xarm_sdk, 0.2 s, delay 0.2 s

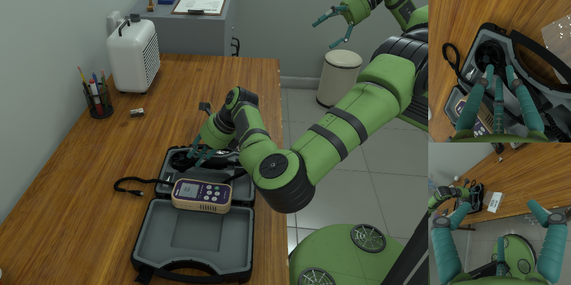R 454 -69 270, 36 78 -51, 88 -46 -8, 102. L 424 437 46, 39 34 -86, 33 -92 -22, 26. Camera -156 820 688, 60 -46 -65, -61 -79 -1
right.set_servo_cartesian([454.0, -68.9, 270.1, -170.9, -59.1, 54.6])
right.set_gripper_position(850)
left.set_servo_cartesian([424.5, 437.0, 45.9, -165.5, -27.8, 12.6])
left.set_gripper_position(220)

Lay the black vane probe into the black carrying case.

right.set_servo_cartesian([453.8, -69.0, 270.2, -171.0, -59.1, 54.6])
left.set_servo_cartesian([424.6, 437.1, 45.6, -165.5, -27.8, 12.6])
left.set_gripper_position(345)
